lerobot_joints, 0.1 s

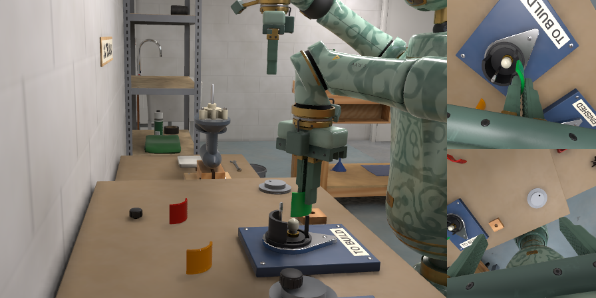R joints 134 11 -96 83 -96 118 -148, 443 -11 309, 0 0 -100, 0 -100 0, 110. L joints 111 76 -97 129 131 -112 -44, 376 326 118, 1 0 -100, -73 68 0, 5. Torso joints 297. Base. Camera 449 1120 375, 9 -97 -22, -100 -9 2
{"right_j1.pos": 134.0, "right_j2.pos": 11.3, "right_j3.pos": -95.5, "right_j4.pos": 83.4, "right_j5.pos": -95.6, "right_j6.pos": 117.7, "right_j7.pos": -147.6, "right_grip.pos": 100, "left_j1.pos": 110.6, "left_j2.pos": 76.1, "left_j3.pos": -96.7, "left_j4.pos": 128.9, "left_j5.pos": 131.3, "left_j6.pos": -111.9, "left_j7.pos": -43.6, "left_grip.pos": 5, "t1.pos": 297.5, "forward.pos": 0.0, "left.pos": 0.0, "turn_left.pos": 0.0}

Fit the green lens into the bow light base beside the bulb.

{"right_j1.pos": 134.0, "right_j2.pos": 11.3, "right_j3.pos": -95.5, "right_j4.pos": 83.4, "right_j5.pos": -95.6, "right_j6.pos": 117.7, "right_j7.pos": -147.6, "right_grip.pos": 100, "left_j1.pos": 109.9, "left_j2.pos": 76.2, "left_j3.pos": -96.8, "left_j4.pos": 129.1, "left_j5.pos": 130.3, "left_j6.pos": -111.1, "left_j7.pos": -43.9, "left_grip.pos": 0, "t1.pos": 297.5, "forward.pos": 0.0, "left.pos": 0.0, "turn_left.pos": 0.0}
